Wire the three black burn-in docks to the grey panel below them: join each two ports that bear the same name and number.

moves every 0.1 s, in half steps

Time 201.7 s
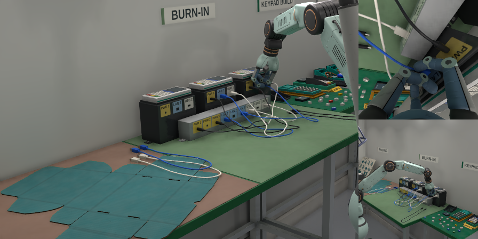C516 R581608741481596520432472568016t500527598i508495624m491495624e615532647

hold
R494500504
R498500499
R503500495
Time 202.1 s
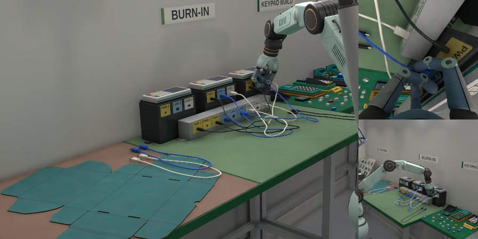C516 R581608741481596520432472568015t500527598i508496625m491496625e615532647

R505498494
R506498492
R507500490t500500499i494501496
R505500494m506499496
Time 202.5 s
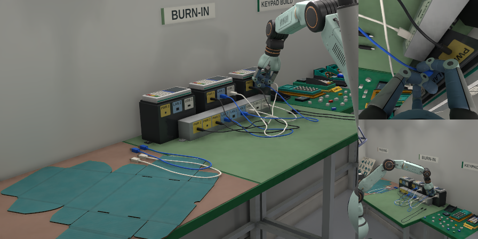C516 R582607740481596520432472568014t500527598i508501627m491502627e616530645

hold
Rt500500501i494499496
Ri494500496
R502498496t500490515i504506506m497505506
R504488495t500464532i508508507m494508507
R511474492t500460530i508509507m493509507
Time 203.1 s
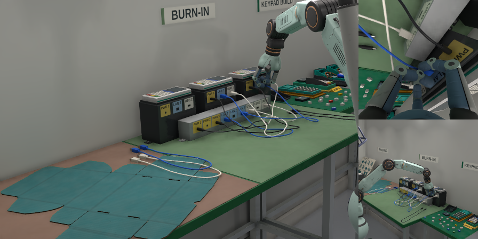C516 R583606739481596520432472568010t500515614i511506631m489505631e616529645

R526464483499496502500t500470518i505505503m494507504
R545460470501494503500t500486506i501500499m499501500
R565476460503490504500i499498499m501498499
R582498453503486504500i499498499m502497498
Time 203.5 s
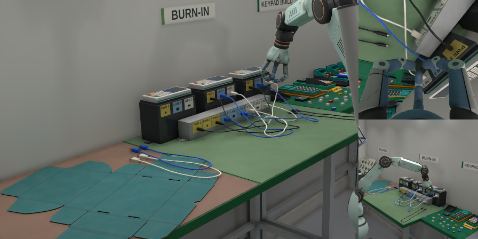C516 R592599733478596520430470565018t500485632i515509633m485510634e620522638

R587524453501484503500
R578540457501484503500
R560556467503484504500
R545568475503486504500
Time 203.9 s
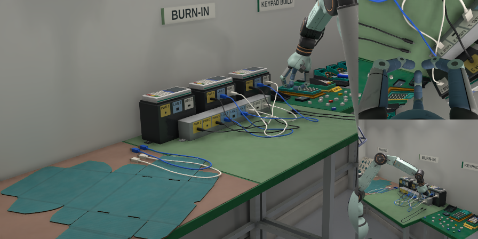C516 R608608724473594519423467555017t500484633i514508633m486508633e626516632

R525566485502490501500
R509556495500494500500
R503540499
R500524500
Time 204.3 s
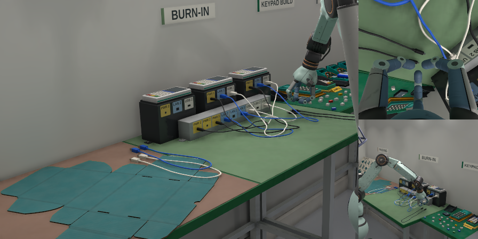C516 R612620722471594518421466551017t500484633i514508633m486508633e627519636

R500512500
hold
R500500500
hold
Rt500507503
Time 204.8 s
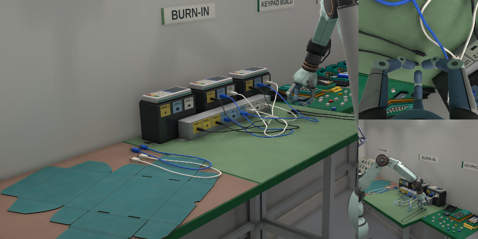C516 R612621722471594518421466551017t500484633i514508633m486508633e627519636

Rt500506504
Rt500512496
Rt500514493
Rt500513492
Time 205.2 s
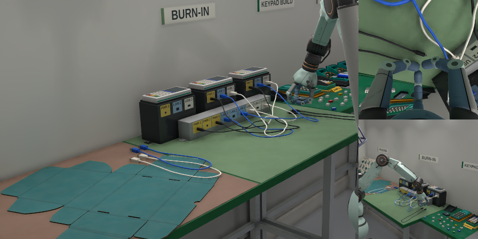C516 R612621722471594518421466551008t500497631i514508633m486508633e627519636

Rt500513491
Rt500512490
Rt500512490
Rt500511489
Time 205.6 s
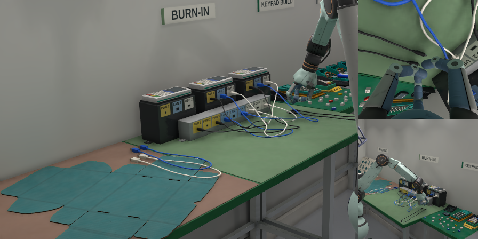C516 R612621722471594518421466551014t500513620i514508633m486508633e627519636

Rt500510489
Rt500509488
Rt500508488
Rt500505491
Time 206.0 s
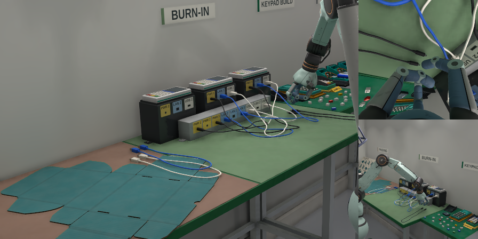C516 R612621722471594518421466551023t500525605i514508633m486508633e627519636

R500502500
R501508494501500498500
R502516487504500497500
R502522486504498497500t500500501
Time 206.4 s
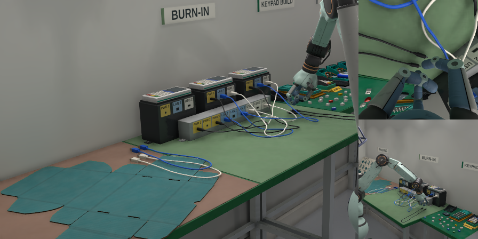C516 R612623721472594519421466551024t500528600i514508633m486508633e627519635

R502524486504498497500
R502524487504498497500
R501522489504500497500t500500498
R501520494503500499500
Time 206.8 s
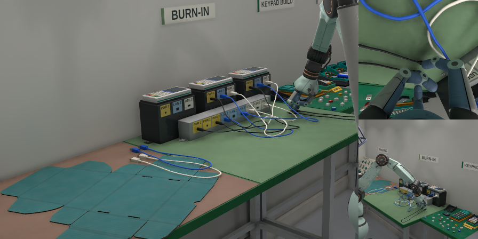C516 R612628718474594522420466549024t500527601i514508633m486508633e626519635

R499518497t500500498
R499514502
R499512502
R497508501t500500501
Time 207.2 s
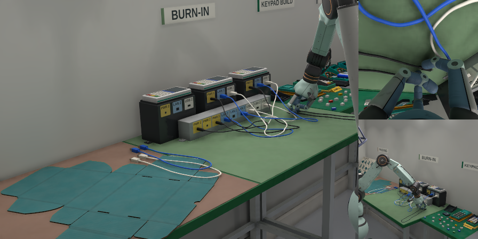C516 R612631718474594522419466549024t500528599i514508633m486508633e626520637

R497504501
Rt500500502
hold
hold
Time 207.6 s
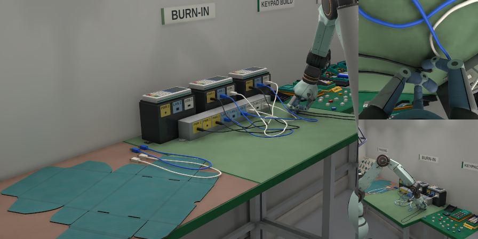C516 R612632718474594522419466548024t500527601i514508633m486508633e626520637

Rt500500498i495497501m505498501
Ri492495494m508495494
Ri492495494m508495494
Ri492495493m508495493
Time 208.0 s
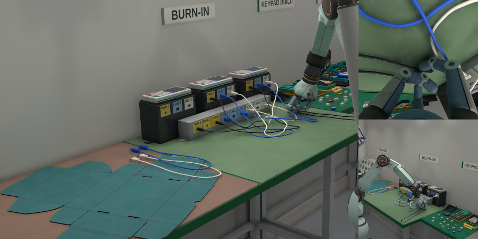C516 R612632718474594522419466548016t500528599i509504630m491504630e626520637

Ri491497493m509497493
Rt500500501m509499493
Ri491500494
Rt500500501
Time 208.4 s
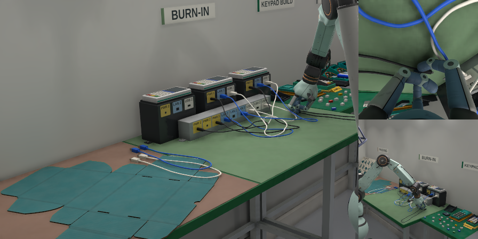C516 R612632718474594522419466548014t500528599i508502628m492502628e626520637

Rt500500502m507500496
Rt500500501
hold
hold
R500484500
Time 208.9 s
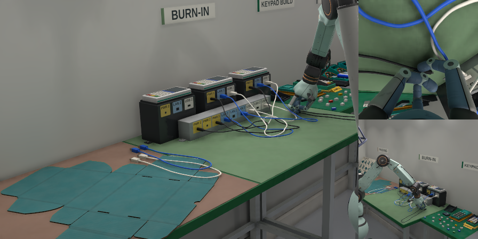C516 R612632718474594522419466548014t500528601i508503628m491502628e626520637

R500466500
R494440495500502500500
R486422487
R468420465498504499500
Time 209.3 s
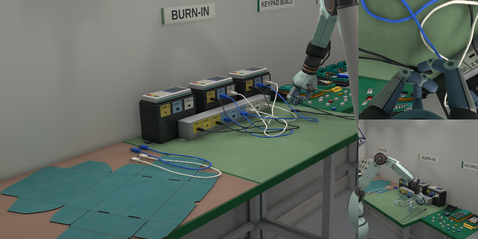C516 R610620717474594522420466549014t500528601i508503628m491502628e626515630

R450436443498506499500
R436462430498506499500
R429480420497506501500
R428494419497506501500
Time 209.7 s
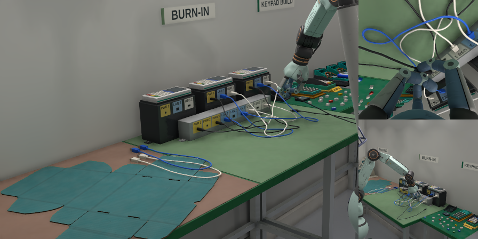C516 R598611702475594523422467553014t500528601i508503628m491502628e623508615

R428498419497506501500
R429500420497506501500
R429500420497504501500
R427500417497504501500
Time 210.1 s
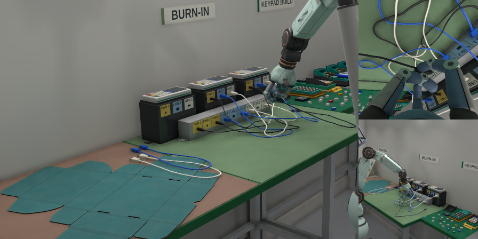C516 R582611685476594523425467557014t500528601i508503628m491502628e624505603

R428498417497506501500
R429498420497506501500
R428502419496506500500
R424504422497506501500
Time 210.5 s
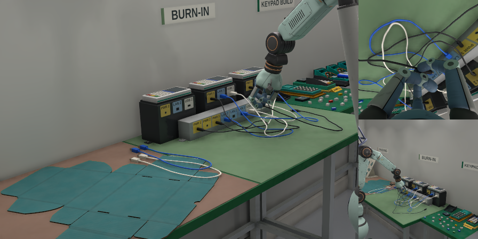C516 R566611667478595522427468561014t500528601i508503628m491502628e625503598

R422508427497506501500
R415514437497506501500
R407524449497506501500
R406534473497506501500
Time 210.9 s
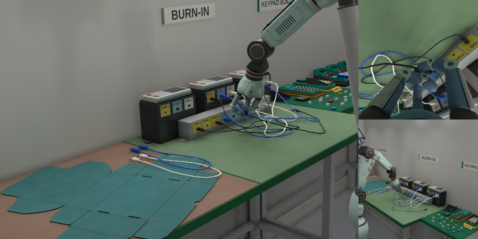C516 R548614653479595523430469564014t500528601i508503628m491502628e620505600

R411542491496506503500
R429544506496504503500
R448538515
R467528518
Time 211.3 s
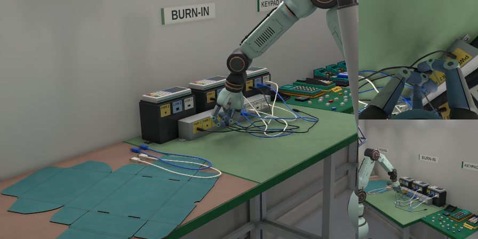C516 R532622654479595521432470567014t500528601i508503628m491502628e606511608

R482520516
R494510508
hold
R500500500
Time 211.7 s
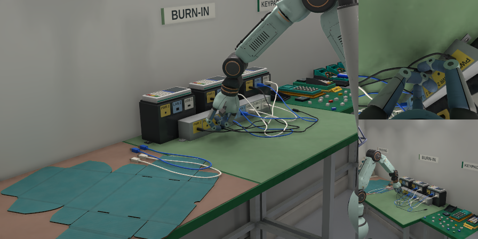C516 R530625656479595521432470567014t500528601i508503628m491502628e603513609

hold
hold
R500500500500502500500
hold
hold
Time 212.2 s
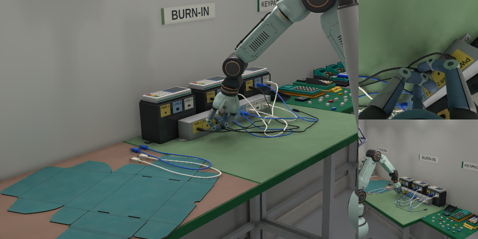C516 R530625656479595522433470567014t500528601i508503628m491502628e603513609

R493502510
R483504521498502499500
R482502520
R487500514
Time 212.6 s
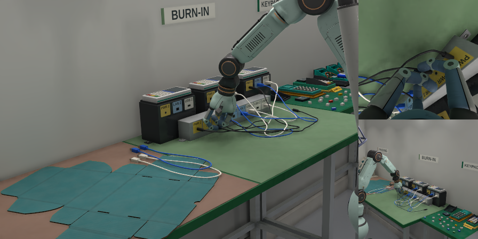C516 R527626659479596521433471568014t500528601i508503628m491502628e601515611

R490498511
R491500509
hold
R496500503
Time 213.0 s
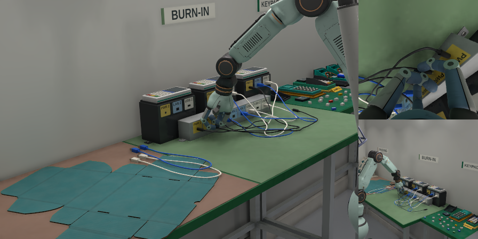C516 R526626661479596521433471568014t500528601i508502628m491502628e599516612

hold
hold
hold
R503500499
R504500495
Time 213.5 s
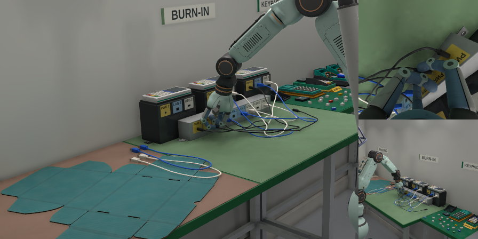C516 R526625661479596521433470568014t500528601i508502628m491502628e599516612

R506502496
hold
R498502504
R495502506
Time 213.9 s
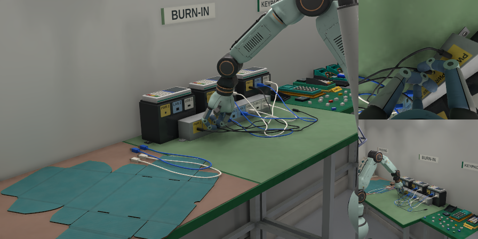C516 R526626660479596521433470568014t500528601i508502628m491502628e600516612

R496502505
R496500503
R496500503
hold
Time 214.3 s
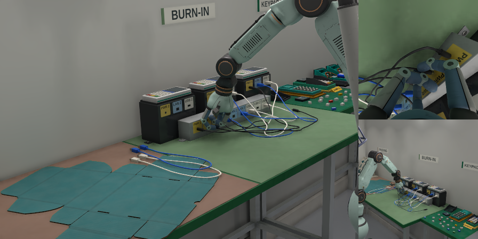C516 R526626661479596521433471568014t500528601i508502628m491502628e599516613

hold
hold
R493498506
R489498508
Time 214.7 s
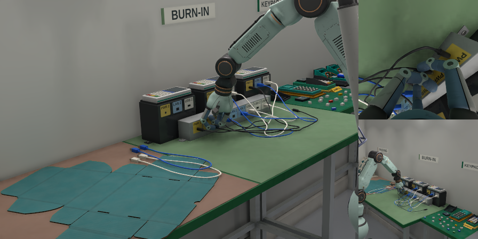C516 R525626661479596521433471568014t500528601i508501628m491501628e599516613

R489498510
R488498512
R487498514500500500500
R487500514
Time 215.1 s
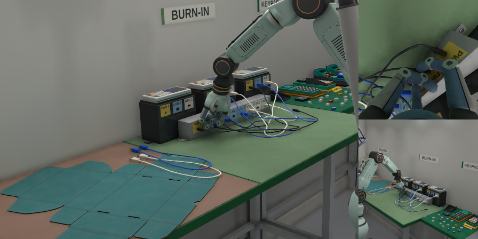C516 R523626663480596521433471568014t500528601i508499626m491499627e598517614

R487500514
R484500515
R487500514500500500500
Rt500500501
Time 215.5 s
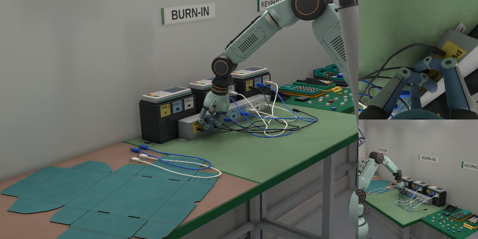C516 R523626664480596521433471569015t500527600i508496625m491496625e597518614

Rt500500499i495504499m505504500
Rt500499499
Rt500497501
R496500505t500496502
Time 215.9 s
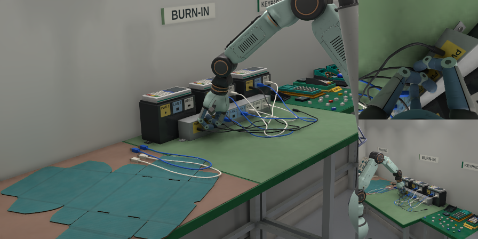C516 R522626664480596521433471569015t500525600i508494625m491494625e596518614

R500498500t500501497
R504498495i496503499m504504500
R506498492t500503498m504502499
R509500491t500501501
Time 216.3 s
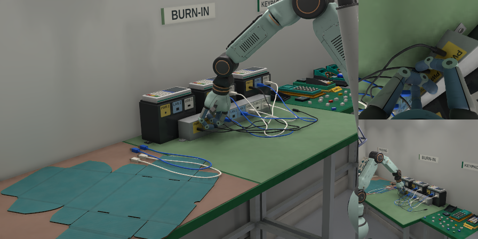C516 R524625663479596521433471568014t500527598i508498627m491498627e598517614

R510500489t500501502i495499496
Rt500501503m504498497
R504500495
hold
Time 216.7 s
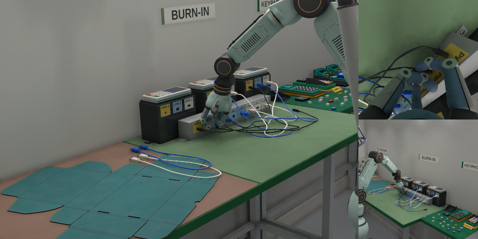C516 R525625662480596521433471568014t500528601i508498626m491499627e598517613

Rt500499498i496499497m504499497
R503496499t500489512i505506507m497505506
R504484497t500463530i509510508m492509507
R504466497t500459530i510511508m491510507
R510440498t500470517i504507502m496507502
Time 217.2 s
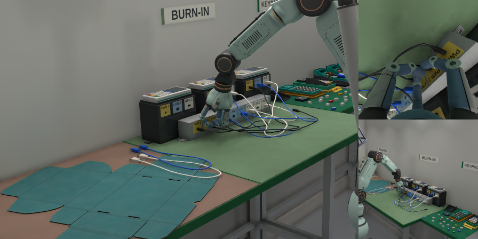C516 R525622661480596521433471569007t500498627i515507633m485506633e600515612

R519418502500502500500t500486505i500502499m500502499
R540416519500504500500m502500498
R560426537500506500500i499499499
R575452551500506500500i499499500
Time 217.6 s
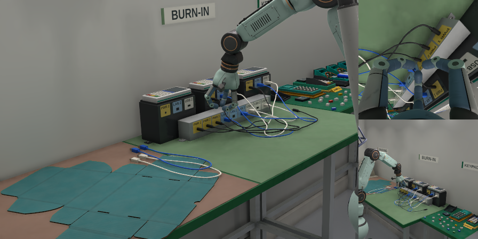C516 R534605665480596521435471570017t500484632i515509633m485509632e611509607

R582476561502506501500
R586492567503506499500
R587498568503506499500
R587500568502506501500
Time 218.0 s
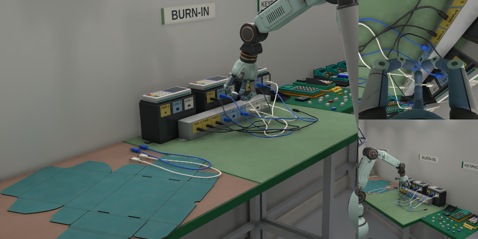C516 R552602679480595523438469572017t500484632i514508633m486508632e617507606

R587500568500506500500
R587500568501506498500
R587502568503506499500
R587500568503506499500
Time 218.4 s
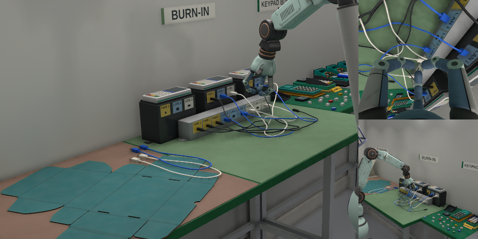C516 R571602693480595524441469575017t500484632i514508633m486508632e620507609

R587500568502506501500
R587500568502506501500
R586502567503506499500
R586500565503506499500
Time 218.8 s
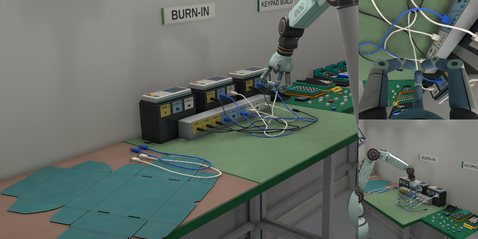C516 R590602708481595526445467577017t500484632i514508633m486508632e622509615

R589502569503506499500
R587508568502506501500
R585520564500506500500
R572540554503506499500
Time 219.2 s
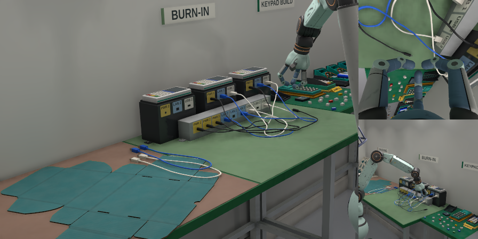C516 R608603722481594527448467579017t500484632i514508633m486508632e625513625

R557560543503506499500
R532566526
R515564511502504501500
R504548502
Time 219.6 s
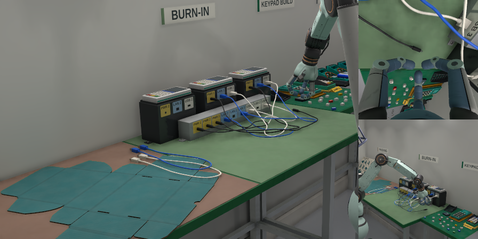C516 R617617729482594529451466580017t500484632i514508633m486508632e627518635

R501530498
R499516497
hold
hold
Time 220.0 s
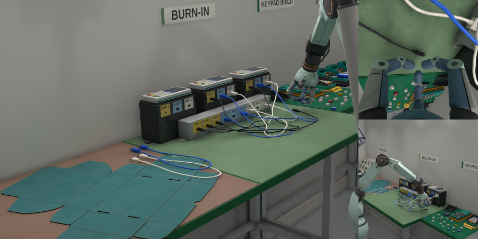C516 R617621729482594529451465580017t500484632i514508633m486508632e627519636

hold
Rt500505505
Rt500508501
Rt500514493
Rt500514492
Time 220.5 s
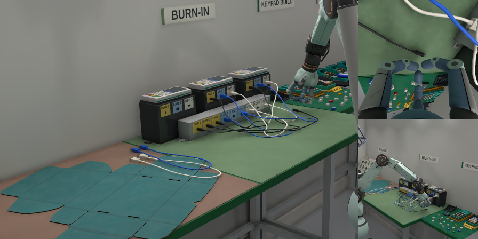C516 R617621729482594529451466580009t500495630i514508633m486508632e626519636

Rt500513492
Rt500512491
Rt500512490
Rt500511490
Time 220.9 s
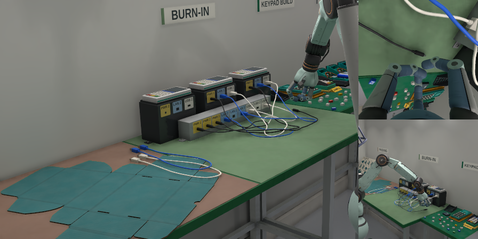C516 R617621729482594529451466580013t500511619i514508633m486508632e627519636

Rt500510489
Rt500510488
Rt500509489
Rt500508490
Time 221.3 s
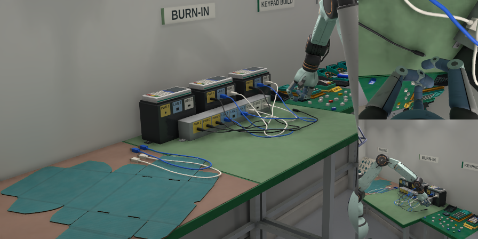C516 R617621729482594529451466580022t500524605i514508633m486508632e626519636

Rt500505493
R500508496
R498516490
R498522486499498497500
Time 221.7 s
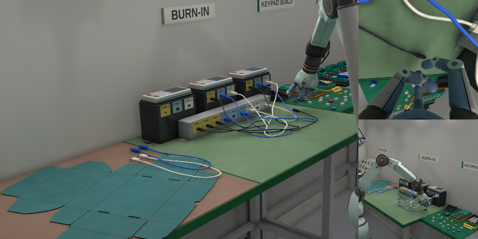C516 R617623727482594529451466580024t500527600i514508633m486508632e626519636

R498524486t500501501
R498526486
R499524488
R498520495t500499498
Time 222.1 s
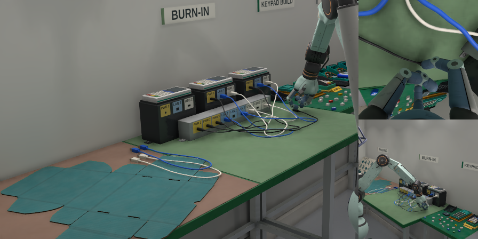C516 R616629725483594529450466580025t500528601i514508633m486508632e626520636

R498518499
R499514502t500499498
R498510504
R498508504
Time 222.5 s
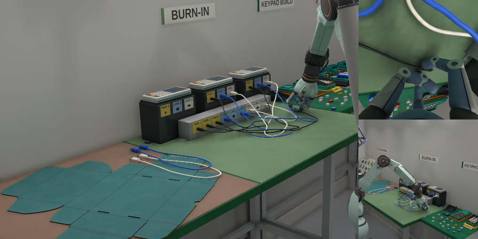C516 R616632725483594529450466580024t500527598i514508633m486508632e625521638

Rt500500501
hold
Rt500501502
Rt500501502
Rt500501501
